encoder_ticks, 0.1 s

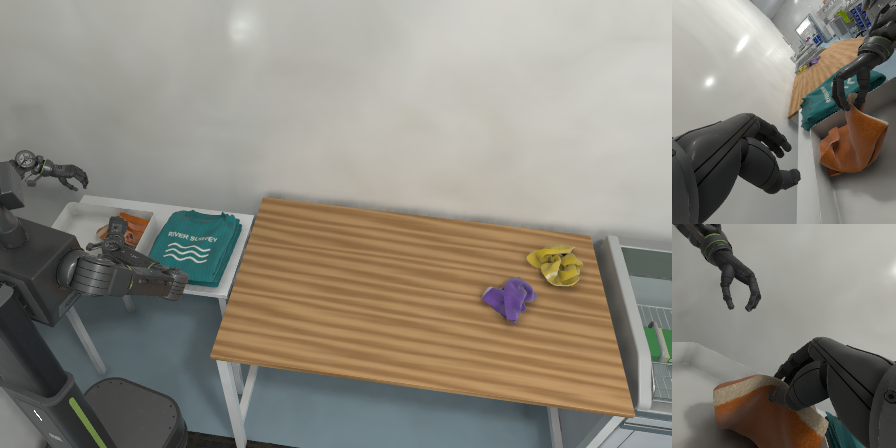R joints 39 17 -84 98 -37 -47 105, 482 148 126, 45 54 -72, 77 18 61, 9, tips 13 26 105, 18 48 106, 3 47 106, -10 41 102, -23 42 92. L joints 31 57 -24 86 -74 63 121, 544 319 210, 18 -29 -94, -47 81 -34, 24, tips 12 -21 104, 18 -58 105, 3 -58 105, -11 -58 102, -23 -60 92. Torso joints 798. Base. Camera -583 -1091 1651, 66 22 -72, 35 -93 3
2496,2239,1088,3161,1629,1512,3239,9,13,26,105,18,48,106,3,47,106,-10,41,102,-23,42,92,2405,2694,1771,3023,1211,2767,3426,24,12,-21,104,18,-58,105,3,-58,105,-11,-58,102,-23,-60,92,798,0,0,2048

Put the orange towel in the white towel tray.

2487,2250,1074,3186,1629,1493,3240,0,13,31,104,18,45,105,3,45,105,-10,41,102,-24,42,92,2405,2694,1771,3022,1211,2766,3425,24,13,-21,104,18,-58,105,3,-58,105,-11,-58,102,-23,-60,92,798,0,0,2048
